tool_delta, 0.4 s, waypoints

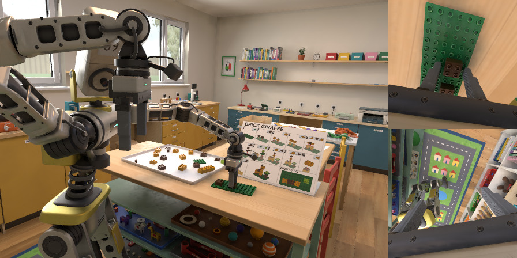R -117 131 517, 0 100 0, -5 0 -100, 110. L 196 481 1106, 0 100 1, -44 0 -90, 45. Base. Camera 514, 1 21 98, 100 -4 0

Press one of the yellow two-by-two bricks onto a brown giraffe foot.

R499500501 L464472440500500490500 B500500500
